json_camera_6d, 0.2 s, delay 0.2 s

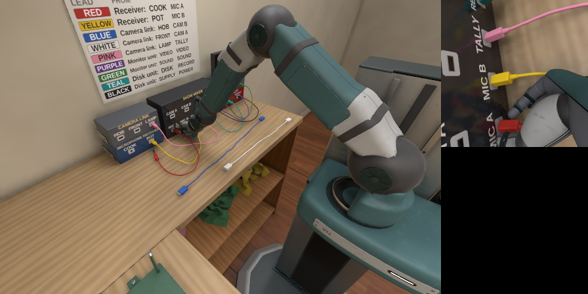R -192 -75 912, -90 0 43, 38 45 81, 13, tips 13 27 124, 15 66 126, 7 44 66. Base. Camera 540, 0 -79 -62
{"arm": {"position": [-0.192, -0.075, 0.912], "rotation": [0.190, -0.894, 0.405, 0.383, 0.447, 0.808], "gripper": 0.013, "thumb": [0.013, 0.027, 0.124], "index": [0.015, 0.066, 0.126], "middle": [0.007, 0.044, 0.066]}, "base": [0.000, 0.000, 0.000]}

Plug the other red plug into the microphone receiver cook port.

{"arm": {"position": [-0.164, -0.079, 0.890], "rotation": [0.196, -0.897, 0.396, 0.390, 0.441, 0.808], "gripper": 0.016, "thumb": [0.015, 0.025, 0.124], "index": [0.015, 0.068, 0.126], "middle": [0.007, 0.043, 0.071]}, "base": [0.000, 0.000, 0.000]}
